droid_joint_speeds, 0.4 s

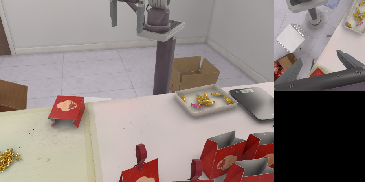R joints -5 4 3 129 0 47 11, 360 -13 303, 0 0 -100, 4 100 0, 110. Camera 1095 471 581, -72 -42 -55, -52 85 3

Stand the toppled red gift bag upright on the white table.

[-0.05, 0.45, -0.18, -0.30, -0.04, -0.14, 0.98, 0.00]
